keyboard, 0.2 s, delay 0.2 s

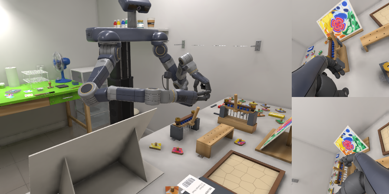R 239 230 871, 58 -10 81, 80 26 -54, 96, tips 20 -10 124, 24 106 124, 6 106 126, -10 41 67, -22 39 62. L 337 331 1117, 0 100 0, -88 0 48, 31, tips 15 -24 124, 24 -70 126, 6 -70 125, -10 -40 66, -22 -39 59. Base. Camera 509, 0 29 96, 100 1 0

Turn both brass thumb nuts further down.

R> a1 f2 w1 k2 q1 j1 x19 thumb 0 17 1 index 0 -14 1 middle 0 -12 0 L> a6 s8 z8 thumb 0 4 0 index 0 -4 -1 middle 0 -4 0
